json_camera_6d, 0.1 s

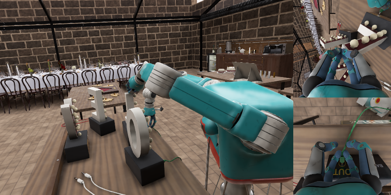R 13 184 1211, -3 97 23, -48 19 -86, 20, tips 0 -23 123, 24 0 124, 0 11 124, -10 0 123. L -91 -39 1022, -44 40 80, 85 48 23, 0, tips 0 5 124, 6 0 124, 0 -6 124, -5 0 123. Base. Camera 546, -8 -96 -27
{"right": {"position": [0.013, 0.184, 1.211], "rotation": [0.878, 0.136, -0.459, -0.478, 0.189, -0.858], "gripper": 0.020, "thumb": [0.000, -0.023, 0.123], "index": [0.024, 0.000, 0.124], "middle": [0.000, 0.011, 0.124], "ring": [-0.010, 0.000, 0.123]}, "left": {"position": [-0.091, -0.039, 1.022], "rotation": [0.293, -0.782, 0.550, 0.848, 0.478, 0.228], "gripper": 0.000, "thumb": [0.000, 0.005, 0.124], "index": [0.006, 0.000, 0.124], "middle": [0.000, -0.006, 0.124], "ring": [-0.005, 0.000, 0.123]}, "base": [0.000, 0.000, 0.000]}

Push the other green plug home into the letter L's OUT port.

{"right": {"position": [0.006, 0.184, 1.209], "rotation": [0.878, 0.138, -0.458, -0.477, 0.185, -0.859], "gripper": 0.019, "thumb": [0.000, -0.024, 0.123], "index": [0.023, 0.000, 0.124], "middle": [0.000, 0.010, 0.121], "ring": [-0.010, 0.000, 0.123]}, "left": {"position": [-0.089, -0.026, 1.027], "rotation": [0.283, -0.781, 0.557, 0.857, 0.467, 0.220], "gripper": 0.000, "thumb": [0.000, -0.013, 0.112], "index": [-0.021, 0.000, 0.104], "middle": [0.000, 0.019, 0.105], "ring": [0.019, 0.000, 0.106]}, "base": [0.000, 0.000, 0.000]}
